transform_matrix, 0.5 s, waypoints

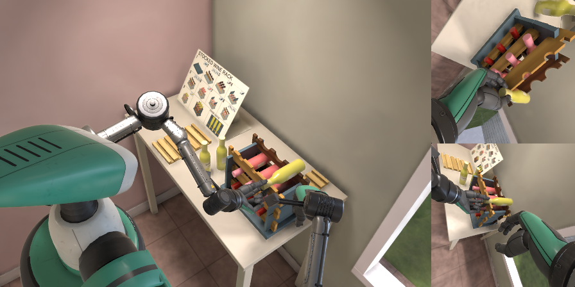R 480 -226 332, 1 1 -100, 70 71 1, 27, tips 15 26 125, 24 68 126, 6 67 125, -10 40 66, -22 39 59. L 532 -43 233, 100 -4 6, -6 -13 99, 14, tips 19 -36 124, 23 -66 125, 3 -64 124, -10 -40 66, -22 -39 59. Base. Camera 10 -509 1093, 41 58 -70, 82 -57 1
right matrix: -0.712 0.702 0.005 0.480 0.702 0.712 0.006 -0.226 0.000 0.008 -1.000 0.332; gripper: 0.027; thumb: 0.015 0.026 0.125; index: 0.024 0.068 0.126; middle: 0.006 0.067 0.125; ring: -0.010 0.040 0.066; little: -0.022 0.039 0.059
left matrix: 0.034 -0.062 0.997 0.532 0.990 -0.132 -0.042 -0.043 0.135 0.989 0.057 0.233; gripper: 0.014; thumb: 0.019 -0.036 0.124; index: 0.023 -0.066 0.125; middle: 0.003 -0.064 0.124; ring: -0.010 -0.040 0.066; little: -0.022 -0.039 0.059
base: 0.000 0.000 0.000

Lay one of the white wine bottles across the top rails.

right matrix: -0.712 0.702 0.005 0.481 0.702 0.712 0.006 -0.226 0.000 0.008 -1.000 0.332; thumb: 0.015 0.025 0.125; middle: 0.006 0.068 0.125; ring: -0.010 0.040 0.065; little: -0.021 0.039 0.059
left matrix: 0.035 -0.063 0.997 0.530 0.990 -0.132 -0.043 -0.046 0.134 0.989 0.057 0.232; gripper: 0.021; thumb: 0.019 -0.032 0.125; index: 0.024 -0.069 0.124; middle: 0.003 -0.068 0.124; little: -0.021 -0.039 0.059
